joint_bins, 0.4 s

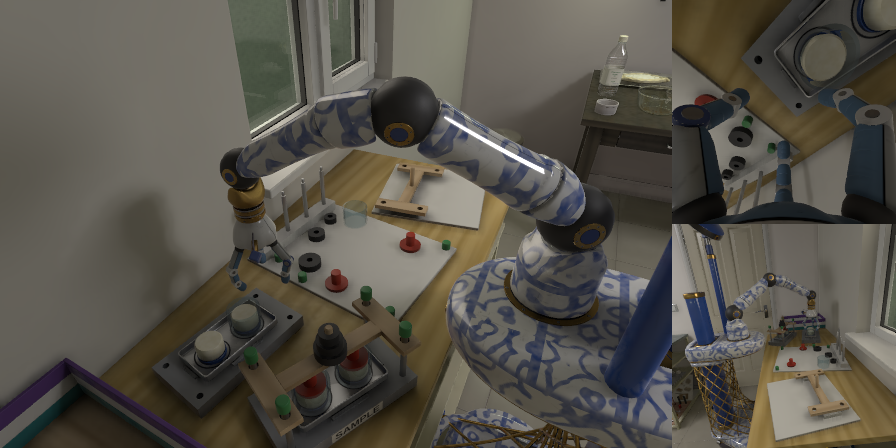R joints -30 51 -24 74 21 60 -6, 602 156 125, -1 0 -100, 99 16 -1, 86, tips 0 -51 147, 44 25 146, -44 25 147. Torso joints 593. Base. Camera 103 690 744, 41 -71 -58, -88 -47 -5

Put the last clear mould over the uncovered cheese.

154 116 124 154 131 115 90 154 128 128 128 128 128 128 128 128 128 128 128 128 128
